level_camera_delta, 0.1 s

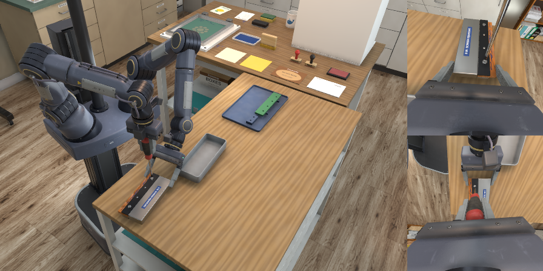R -185 809 848, 0 100 1, 93 0 -38, 29. L -161 973 853, -37 58 -73, -89 0 45, 96. Camera 996, 0 66 75, 100 -1 0

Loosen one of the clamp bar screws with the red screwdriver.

R500500500500559500471 L500500500500500500491
